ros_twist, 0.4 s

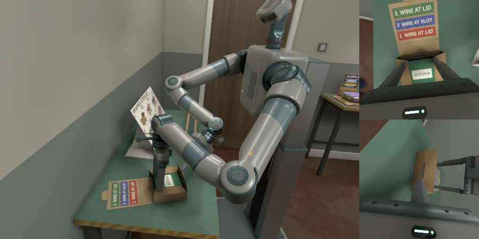R 438 191 52, 62 52 -59, 64 11 76, 0. L 554 266 52, 7 2 -100, 18 -98 -1, 98. Base. Camera 540 1001 670, -8 -91 -42, -100 6 5

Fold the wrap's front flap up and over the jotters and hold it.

right_twist: {linear: {x: 0.013, y: 0.002, z: -0.002}, angular: {x: -0.10, y: 0.59, z: 0.01}}
right_gripper: {position: 0.000}
left_twist: {linear: {x: 0.000, y: 0.000, z: 0.000}, angular: {x: 0.00, y: 0.00, z: 0.00}}
left_gripper: {position: 0.098}
cmd_vel: {linear: {x: 0.000, y: 0.000}, angular: {z: 0.000}}
